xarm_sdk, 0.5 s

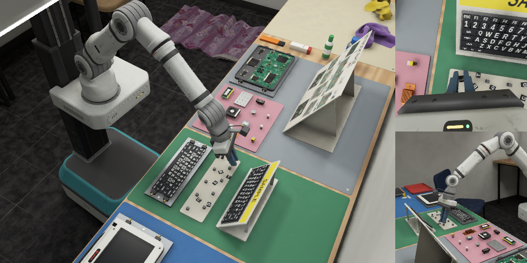R 732 -10 44, 35 13 -93, 34 -94 0, 12. Camera 1119 -731 1085, -40 54 -74, 80 60 -1
arm.set_servo_cartesian([731.8, -9.6, 43.8, -179.9, -22.0, 19.8])
arm.set_gripper_position(91)

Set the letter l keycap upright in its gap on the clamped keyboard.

arm.set_servo_cartesian([675.7, -82.6, 51.9, -180.0, -18.1, -21.8])
arm.set_gripper_position(70)
